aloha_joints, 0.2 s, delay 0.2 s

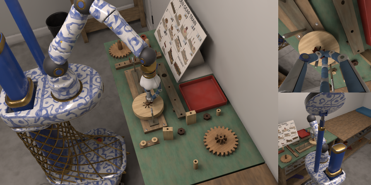R joints -20 34 -46 110 29 50 10, 470 -122 931, -3 -2 -100, 64 -77 0, 2, tips 0 -9 147, 6 3 146, -9 6 147. Torso joints 543. Base. Camera 488 -1097 2092, -5 66 -75, 99 -8 -13
[-0.353, 0.595, -0.797, 1.916, 0.506, 0.870, 0.180, 0.01, 0.000, -0.009, 0.147, 0.006, 0.003, 0.146, -0.009, 0.006, 0.147, 0.543, 0.000, 0.000, 0.000]

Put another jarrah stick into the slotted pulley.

[-0.349, 0.599, -0.792, 1.918, 0.511, 0.863, 0.177, 0.00, 0.000, -0.006, 0.146, 0.005, 0.003, 0.146, -0.006, 0.003, 0.145, 0.543, 0.000, 0.000, 0.000]
